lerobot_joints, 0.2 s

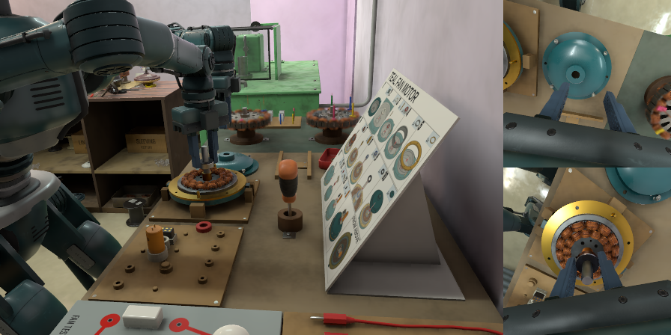R joints 103 5 -104 96 -78 76 -48, 385 53 88, 0 0 -100, 69 72 0, 33. L joints 93 66 -89 120 93 -93 54, 387 275 116, 0 0 -100, 0 100 0, 54. Torso joints 333. Base. Camera 616 -747 386, -15 92 -36, 99 14 -5
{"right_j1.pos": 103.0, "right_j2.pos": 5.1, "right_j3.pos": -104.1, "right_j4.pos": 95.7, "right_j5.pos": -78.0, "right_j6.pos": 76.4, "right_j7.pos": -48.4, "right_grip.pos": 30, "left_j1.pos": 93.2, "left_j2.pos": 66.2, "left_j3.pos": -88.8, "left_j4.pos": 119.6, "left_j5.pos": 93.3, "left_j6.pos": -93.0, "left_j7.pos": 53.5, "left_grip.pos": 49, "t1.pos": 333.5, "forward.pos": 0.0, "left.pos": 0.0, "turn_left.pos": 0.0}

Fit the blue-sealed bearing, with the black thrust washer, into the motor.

{"right_j1.pos": 103.0, "right_j2.pos": 5.1, "right_j3.pos": -104.1, "right_j4.pos": 95.8, "right_j5.pos": -78.0, "right_j6.pos": 76.4, "right_j7.pos": -48.4, "right_grip.pos": 44, "left_j1.pos": 93.2, "left_j2.pos": 66.2, "left_j3.pos": -88.8, "left_j4.pos": 119.6, "left_j5.pos": 93.3, "left_j6.pos": -92.9, "left_j7.pos": 53.5, "left_grip.pos": 49, "t1.pos": 333.5, "forward.pos": 0.0, "left.pos": -0.1, "turn_left.pos": 0.0}
